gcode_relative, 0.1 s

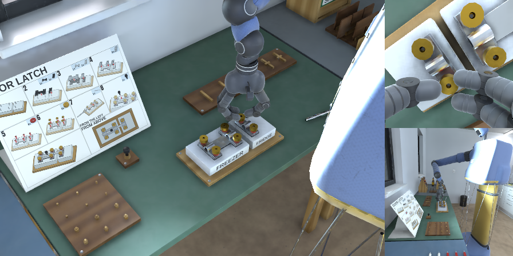R 479 -246 75, 0 1 -100, 84 54 0, 12, tips 0 -20 159, 15 15 161, -15 14 161. Base. Camera 48 766 1111, 36 -61 -71, -86 -52 1

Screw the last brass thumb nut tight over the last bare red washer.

G91 G1 X0.0 Y0.0 Z0.0 A0.0 B0.0 C0.0 S18.8
M100 (thumb) 0.0 -1.7 -0.1
M100 (index) 0.0 1.7 0.0
M100 (middle) 0.0 1.8 0.0
